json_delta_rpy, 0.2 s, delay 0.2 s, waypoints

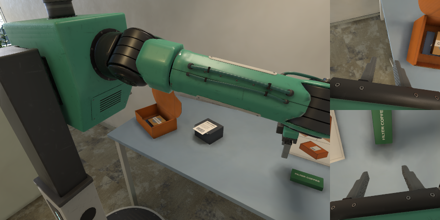R 500 -593 135, 1 0 -100, -99 -15 -1, 72. L 557 368 178, 23 -10 -97, -41 -91 -1, 37. Base. Camera -272 -607 712, 68 55 -49, 59 -80 -8

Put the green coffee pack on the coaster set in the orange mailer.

{"right": {"position": {"x": 6.4, "y": -79.7, "z": 2.0}, "rotation": {"roll": -0.1, "pitch": -0.2, "yaw": -5.5}}, "left": {"rotation": {"roll": -0.1, "pitch": 0.0, "yaw": 0.0}}, "base": {"forward": 0.3, "left": 0.2, "turn_left": 0.0}}
